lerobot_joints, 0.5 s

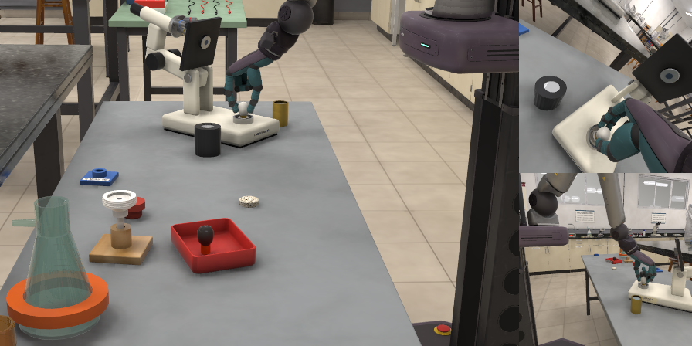R joints 52 54 18 118 14 -28 -28, 440 -244 74, 0 0 -100, 84 -54 0, 17, tips 15 30 124, 24 61 126, 6 63 126, -9 40 64, -21 39 58. Torso joints 775. Camera 786 1499 529, -20 -92 -33, -98 21 1
{"j1.pos": 52.0, "j2.pos": 54.0, "j3.pos": 18.2, "j4.pos": 117.9, "j5.pos": 14.4, "j6.pos": -28.1, "j7.pos": -28.1, "grip.pos": 18, "thumb_x.pos": 15.5, "thumb_y.pos": 29.6, "thumb_z.pos": 124.4, "index_x.pos": 23.7, "index_y.pos": 61.0, "index_z.pos": 125.8, "middle_x.pos": 6.0, "middle_y.pos": 62.9, "middle_z.pos": 125.7, "ring_x.pos": -9.4, "ring_y.pos": 40.4, "ring_z.pos": 63.7, "little_x.pos": -20.9, "little_y.pos": 39.3, "little_z.pos": 58.1, "t1.pos": 774.9}

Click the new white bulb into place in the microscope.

{"j1.pos": 51.9, "j2.pos": 53.3, "j3.pos": 18.2, "j4.pos": 118.3, "j5.pos": 14.6, "j6.pos": -27.8, "j7.pos": -28.1, "grip.pos": 2, "thumb_x.pos": 16.3, "thumb_y.pos": 47.7, "thumb_z.pos": 119.0, "index_x.pos": 22.4, "index_y.pos": 52.5, "index_z.pos": 122.8, "middle_x.pos": 5.8, "middle_y.pos": 52.5, "middle_z.pos": 121.5, "ring_x.pos": -10.0, "ring_y.pos": 40.7, "ring_z.pos": 58.2, "little_x.pos": -21.1, "little_y.pos": 39.9, "little_z.pos": 53.7, "t1.pos": 774.9}
